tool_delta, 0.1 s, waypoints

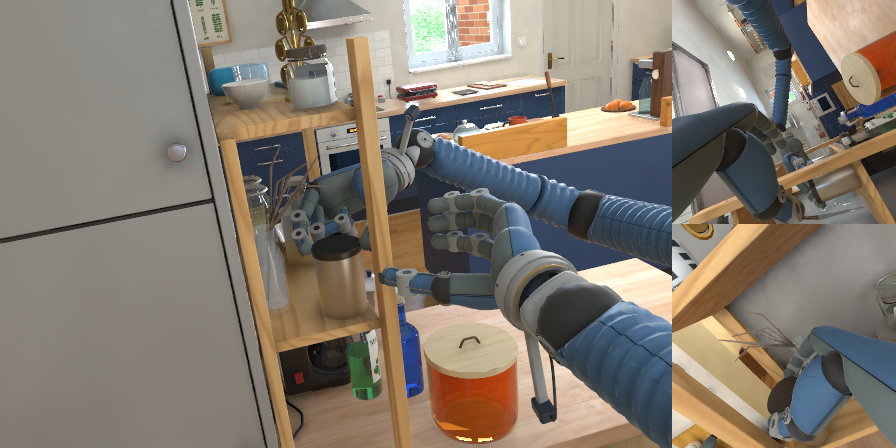R -45 357 909, -9 37 -92, -99 0 10, 49, tips 26 25 198, 27 129 200, 11 72 101, -19 68 90. L 79 343 777, -76 8 65, -64 9 -76, 104, tips 27 -10 198, 37 -140 200, 7 -140 200, -22 -142 194. Camera 480, -4 34 94, 99 13 0

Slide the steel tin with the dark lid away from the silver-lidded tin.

R498500501500500502485t502522497i502478498m500500500r500500500 L504496523501499502499t500500500i500500500m500499500r500500500
